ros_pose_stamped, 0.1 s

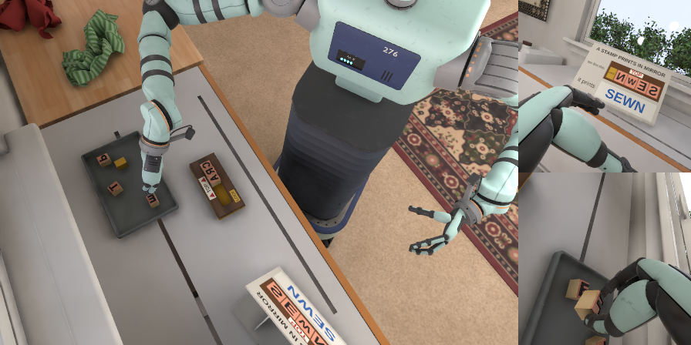R 544 -341 856, 12 -36 -93, 88 47 -6, 14, tips 13 21 104, 13 58 105, 6 37 59. L 329 272 882, 33 -87 -36, -94 -33 -9, 81, tips 13 10 103, 18 -89 104, 3 -89 105. Base. Camera 731 44 1673, -39 -18 -90, -49 87 4
right_pose: {position: {x: 0.5441, y: -0.3407, z: 0.8556}, orientation: {x: 0.500, y: 0.844, z: -0.125, w: 0.146}}
right_gripper: {position: 0.0139}
right_thumb: {thumb_x: 0.0125, thumb_y: 0.0210, thumb_z: 0.1044}
right_index: {index_x: 0.0132, index_y: 0.0584, index_z: 0.1049}
right_middle: {middle_x: 0.0056, middle_y: 0.0366, middle_z: 0.0586}
left_pose: {position: {x: 0.3286, y: 0.2724, z: 0.8823}, orientation: {x: 0.657, y: -0.498, z: 0.481, w: 0.299}}
left_gripper: {position: 0.0806}
left_thumb: {thumb_x: 0.0127, thumb_y: 0.0103, thumb_z: 0.1033}
left_index: {index_x: 0.0178, index_y: -0.0890, index_z: 0.1043}
left_middle: {middle_x: 0.0034, middle_y: -0.0895, middle_z: 0.1053}
base: {forward: 0.0000, left: 0.0000, turn_left: 0.000}

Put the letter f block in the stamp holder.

right_pose: {position: {x: 0.5189, y: -0.3107, z: 0.8580}, orientation: {x: 0.566, y: 0.802, z: -0.144, w: 0.124}}
right_gripper: {position: 0.0000}
right_thumb: {thumb_x: 0.0126, thumb_y: 0.0243, thumb_z: 0.1038}
right_index: {index_x: 0.0135, index_y: 0.0555, index_z: 0.1044}
right_middle: {middle_x: 0.0056, middle_y: 0.0366, middle_z: 0.0585}
base: {forward: 0.0000, left: 0.0001, turn_left: 0.000}
